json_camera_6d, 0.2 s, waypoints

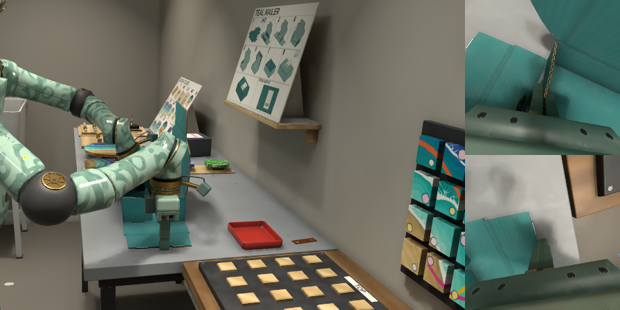R -152 199 1113, -6 98 20, 23 21 -95, 0. L -236 104 1465, 40 81 42, 44 24 -87, 2. Base. Camera 468, 7 -97 -23
{"right": {"position": [-0.152, 0.199, 1.113], "rotation": [0.970, 0.006, 0.241, 0.235, 0.209, -0.949], "gripper": 0.000}, "left": {"position": [-0.236, 0.104, 1.465], "rotation": [0.805, -0.533, 0.261, 0.437, 0.236, -0.868], "gripper": 0.002}, "base": [0.000, 0.000, 0.000]}

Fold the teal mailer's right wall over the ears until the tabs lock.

{"right": {"position": [-0.152, 0.190, 1.118], "rotation": [0.971, 0.006, 0.241, 0.234, 0.220, -0.947], "gripper": 0.000}, "left": {"position": [-0.237, 0.113, 1.467], "rotation": [0.794, -0.551, 0.256, 0.441, 0.232, -0.867], "gripper": 0.000}, "base": [0.000, 0.000, 0.000]}
